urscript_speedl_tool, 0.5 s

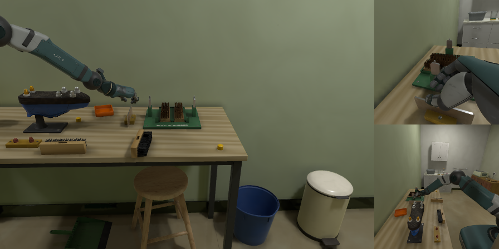R -270 414 1216, -4 70 71, 100 0 6, 17, tips 15 31 124, 21 63 125, 4 63 126. Base. Camera 522, 1 40 91, 100 -2 0

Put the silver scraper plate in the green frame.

speedl(in_tool([-0.025, 0.004, 0.021, 0.00, -0.01, 0.02]), a=5)
rq_move(211)
set_thumb([0.000, 0.000, 0.000])
set_index([0.000, 0.000, 0.000])
set_middle([0.000, 0.000, 0.000])
set_base([0.000, 0.000, 0.000])
